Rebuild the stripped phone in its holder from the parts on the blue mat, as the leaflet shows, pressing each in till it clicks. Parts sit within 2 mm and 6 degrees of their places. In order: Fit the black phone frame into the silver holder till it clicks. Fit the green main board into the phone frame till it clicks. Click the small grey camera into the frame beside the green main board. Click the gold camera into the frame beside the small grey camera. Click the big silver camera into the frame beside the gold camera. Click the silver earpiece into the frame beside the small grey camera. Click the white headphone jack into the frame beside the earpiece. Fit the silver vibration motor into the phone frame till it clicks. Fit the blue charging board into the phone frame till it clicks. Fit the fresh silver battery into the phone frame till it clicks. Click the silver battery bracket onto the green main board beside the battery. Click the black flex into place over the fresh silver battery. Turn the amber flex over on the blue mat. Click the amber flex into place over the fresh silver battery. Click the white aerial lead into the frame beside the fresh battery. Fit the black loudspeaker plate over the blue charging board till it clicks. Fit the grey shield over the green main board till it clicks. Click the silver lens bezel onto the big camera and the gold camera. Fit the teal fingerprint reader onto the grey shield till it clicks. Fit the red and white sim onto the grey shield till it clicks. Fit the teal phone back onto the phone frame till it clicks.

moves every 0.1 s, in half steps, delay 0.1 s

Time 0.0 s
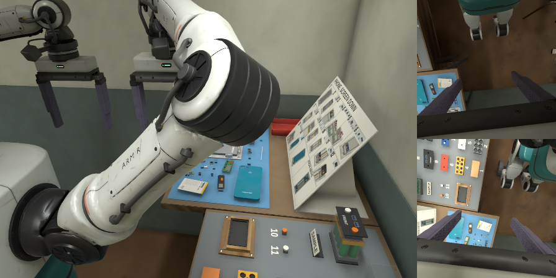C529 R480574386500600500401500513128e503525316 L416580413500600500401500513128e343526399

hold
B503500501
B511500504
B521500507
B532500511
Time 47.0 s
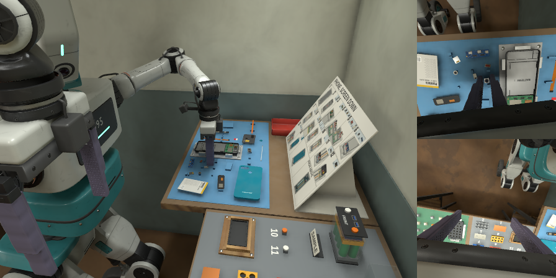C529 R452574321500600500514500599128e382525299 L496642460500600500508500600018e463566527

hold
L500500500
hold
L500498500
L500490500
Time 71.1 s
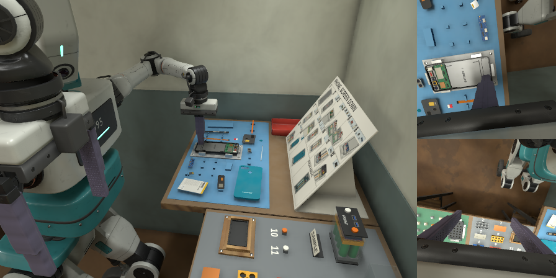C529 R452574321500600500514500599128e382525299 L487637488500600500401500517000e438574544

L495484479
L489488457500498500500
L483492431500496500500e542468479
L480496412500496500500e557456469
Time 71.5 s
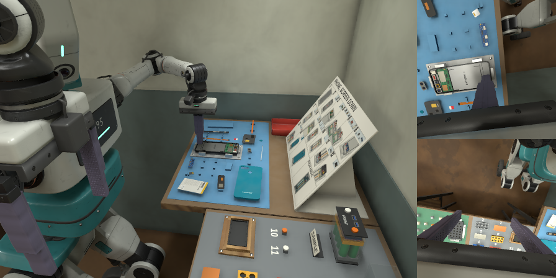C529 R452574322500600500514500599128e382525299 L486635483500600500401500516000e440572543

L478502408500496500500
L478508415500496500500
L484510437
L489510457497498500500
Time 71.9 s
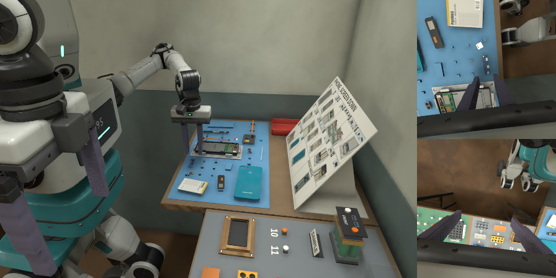C529 R452574321500600500514500599128e382525299 L481635464500600501401500513036e454563533

L495506479
hold
hold
L501510498
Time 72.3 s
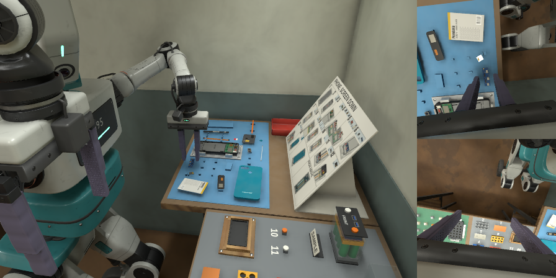C529 R452574321500600500514500599128e382525299 L479636458500600500401500512036e458562530

L501520498
L500520500
L500512500
hold
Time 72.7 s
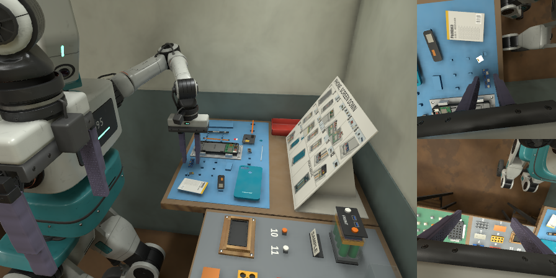C529 R452574321500600500514500599128e382525299 L479640458500600500401500512036e459563530

L500502500
L500500500500500500478
hold
hold
hold
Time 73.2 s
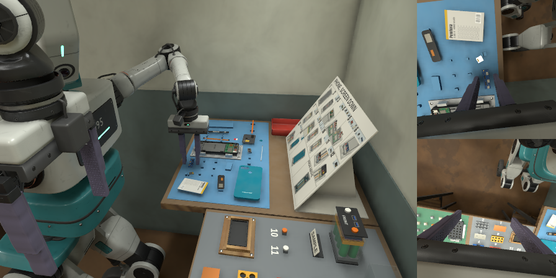C529 R452574321500600500514500599128e382525299 L479640458500600500401500512036e459563530

hold
hold
hold
L500492500
L500482503
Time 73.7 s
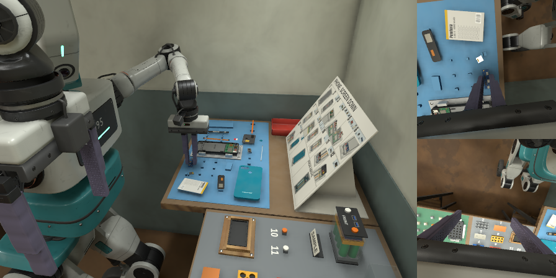C529 R452574321500600500514500599128e382525299 L479640458500600500401500512015e459563530

L504478515
L508482533500502500500
L512488555500504500500
L516494571500504500500
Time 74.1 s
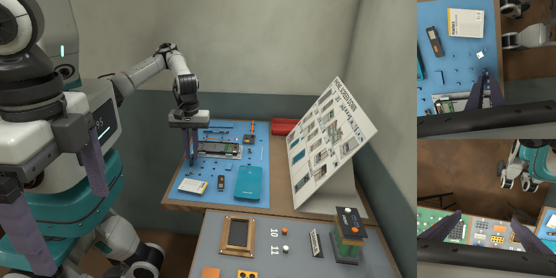C529 R452574321500600500514500599128e382525299 L480636462500600500401500513015e456564533

L516498573500504500500e447524533
L515500568502504501500e453518528
L513502551
L508504533501502498500
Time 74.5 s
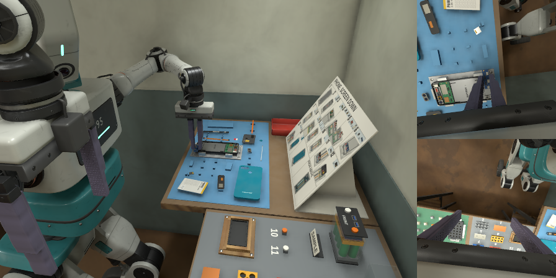C529 R452574322500600500514500599128e382525299 L484635478499600499401500516015e442570542

L504504515501502498500
hold
hold
hold
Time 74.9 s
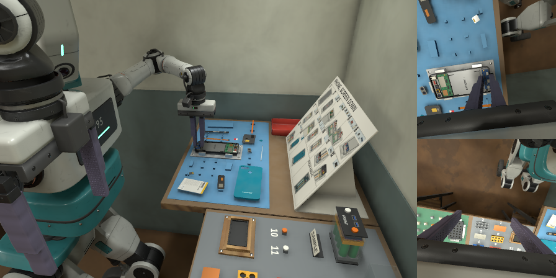C529 R452574321500600500514500599128e382525299 L485636481500600500401500517015e441571542

hold
L500504500
L500506500500500500505
L500504500
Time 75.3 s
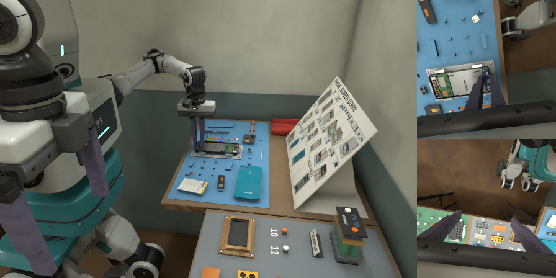C529 R452574321500600500514500599128e382525299 L485636481500600500401500517015e441571542

L500502500
hold
hold
L504496501
L506494502500500500480
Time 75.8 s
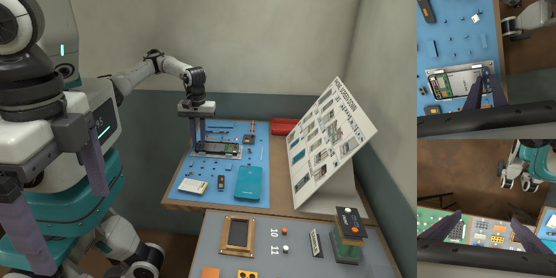C529 R452574321500600500514500599128e382525299 L485637481500600500401500517020e441571542

hold
L502500501
hold
hold
hold
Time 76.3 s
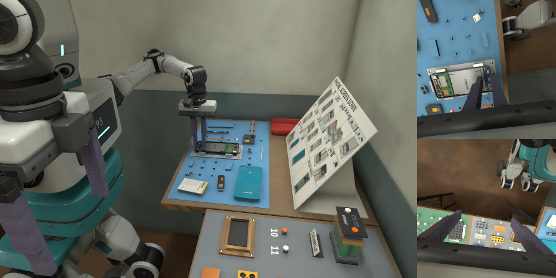C529 R452574321500600500514500599128e382525299 L486636482500600500401500517020e441571542

hold
hold
hold
L500506500
L500512500
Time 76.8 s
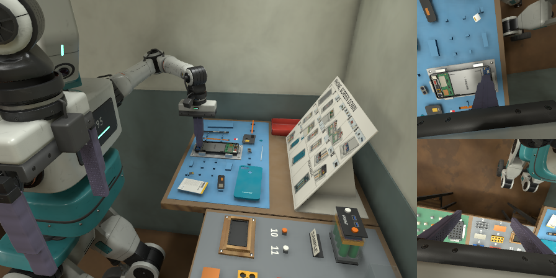C529 R452574321500600500514500599128e382525299 L486636482500600500401500517000e441571542

L500514500
L500516500
L500516500
hold
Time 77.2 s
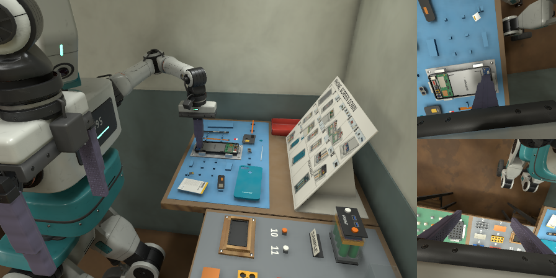C529 R451574321500600500514500599128e382524299 L486637482501600500401501517000e441571542

hold
L500500500
L500486497499500502540
L498482482500502500540
L498486462500502500540
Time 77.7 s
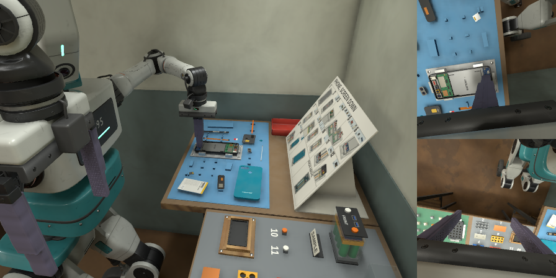C529 R452574322500600500514500599128e382525299 L486636481500600500401500517000e442571542

L498488437500504500540
L498490420500508500540e562458458
L495492410500508500540
L495494410500508500540
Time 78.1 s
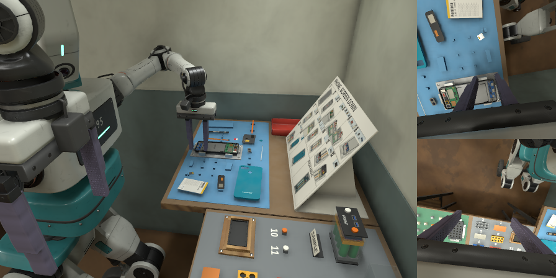C529 R452574322500600500514500599128e382525299 L485634469500600500402500521051e452565536

L495498410498508499532
L498500410498508499500e561472433
L497504412497506500500e557474425
L497508412497506500500
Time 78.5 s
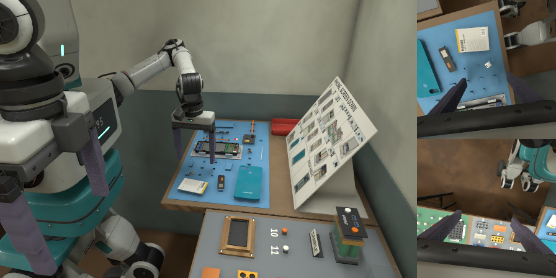C529 R452574322500600500514500599128e382525299 L484633449500600501404500527103e466557521

L496510416497508500500
L496512423500508500500
L498510442
L500506463498502499500
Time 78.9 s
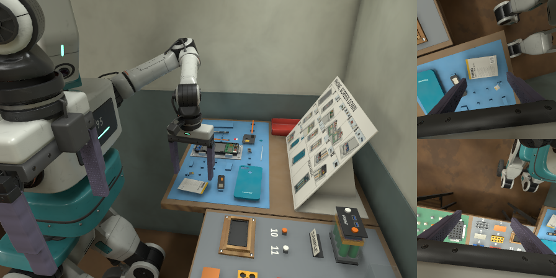C529 R452574321500600500514500599128e382525299 L482635428500600501405499532103e478554500

L502504484
L501502496
L500500500
hold
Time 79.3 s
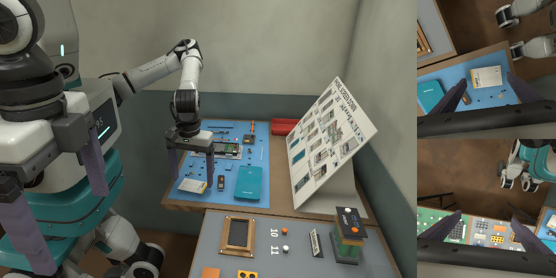C529 R452574321500600500514500599128e382525299 L482636425500600500405500532103e479555499

hold
L500510500
L500520500
L500520500
L499514502
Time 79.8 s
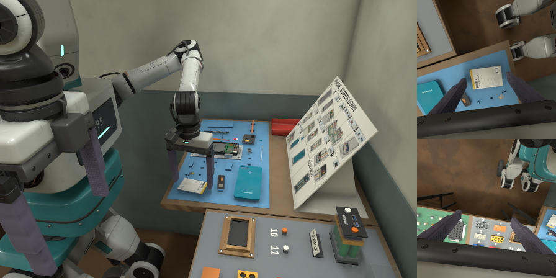C529 R452574321500600500514500599128e382525299 L482638425500600500405500533103e480556499

hold
L500502500
hold
L500500500500500500477
hold
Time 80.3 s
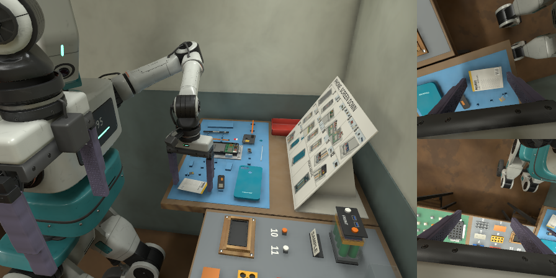C529 R452574321500600500514500599128e382525299 L482640425500600500405500533103e480557498

hold
hold
hold
hold
L502500501500500500497
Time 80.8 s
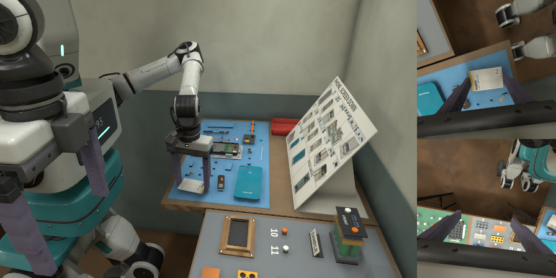C529 R452574321500600500514500599128e382525299 L482640425500600500405500533082e480557499

hold
L500496500e497492500
L500486500e494486501
L501480508
L507484525500498500500
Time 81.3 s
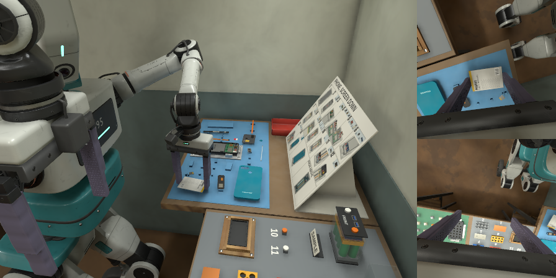C529 R452574321500600500514500599128e382525299 L482638426500600500405500533082e479555499

L514488549500496500500
L522488572500494500500
L524486586500492500500
L525488589500492500500
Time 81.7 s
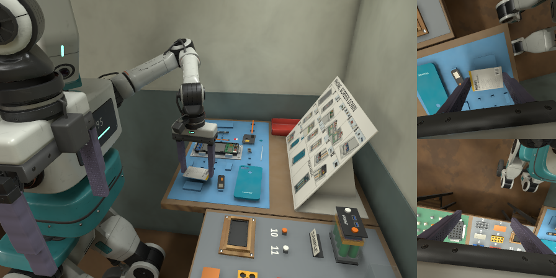C529 R452574321500600500514500599128e382525299 L486635438500600500404500529082e474556509

L525492589502492501500e450514565
L526496588502494501500e451514558
L526498588502494501500e450520555
L525502589500492500500e449524550
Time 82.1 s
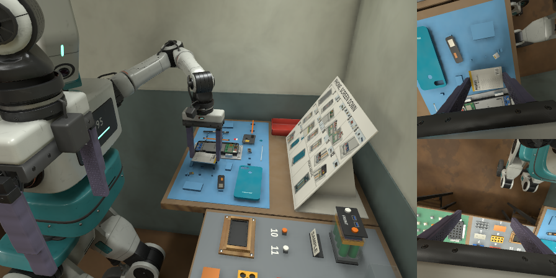C529 R452574321500600500514500599128e382525299 L492633458500600499403500524082e463560525

L524506586501492498500e454524541
L523508581503492500500e458522534
L519508566503494500500e468516524
L513506547
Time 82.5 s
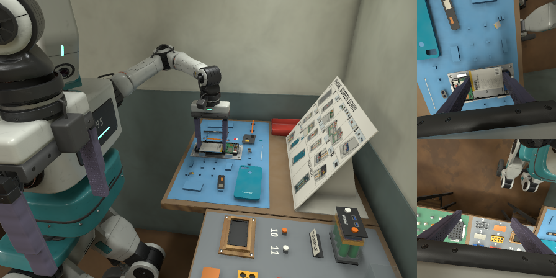C529 R452574321500600500514500599128e382525299 L498635476500600499402500518082e453565535

L507502527
L503502510500498500500
hold
L500500500
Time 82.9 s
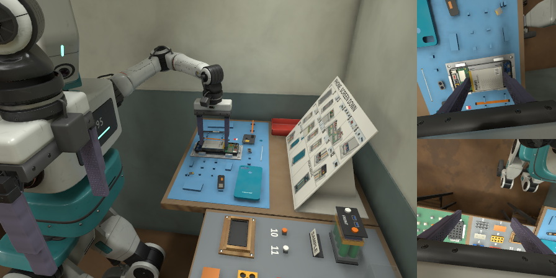C529 R452574321500600500514500599128e382525299 L499636481500600499401500517082e450567537

hold
L500502500
L501508498
L500512500500500500505
hold
L500500500
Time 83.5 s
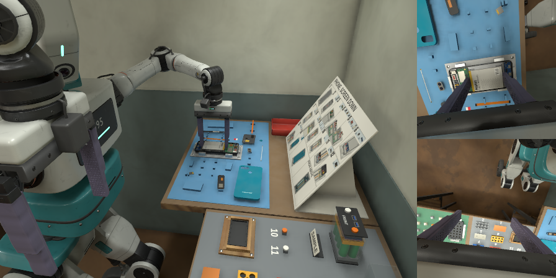C529 R452574321500600500514500599128e382525299 L500637481500600500401500517082e450567537

hold
L500498500
L500492503
L501490506500500500460
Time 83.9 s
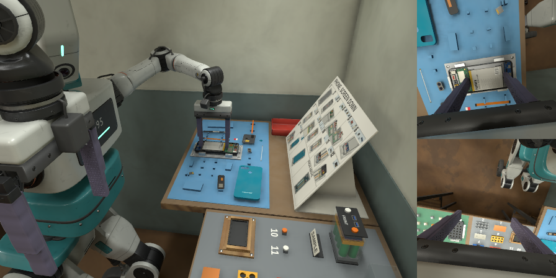C529 R452574321500600500514500599128e382525299 L499637481500600500401500517087e450567537

L500496503500500500460
L500500500500500500460
hold
L500500500502500501460
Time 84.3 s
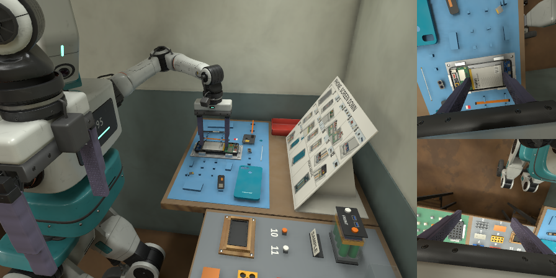C529 R452574321500600500514500599128e382525299 L500636481500600499401500517072e449567538

L500500500502500501460
L500500500500500500460
L500500500500500500470
hold
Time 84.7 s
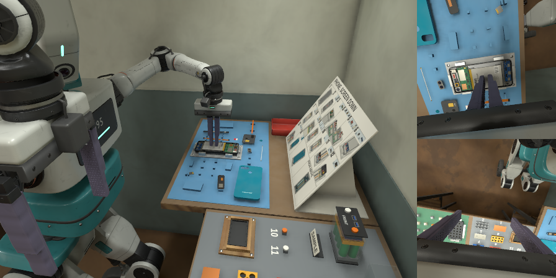C529 R452574321500600500514500599128e382525299 L500636481500600500401500517000e450567537

hold
L500504500
L500508500
L500512500
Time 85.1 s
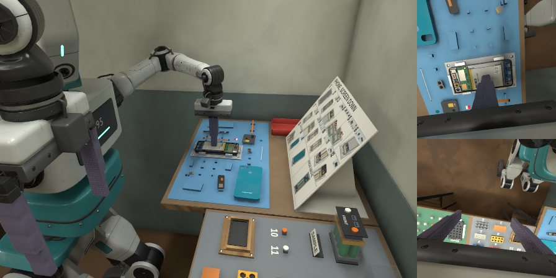C529 R452574321500600500514500599128e382525299 L500636481500600500401500517000e450567537

L500512500
L500518500
L499524502
L499524502
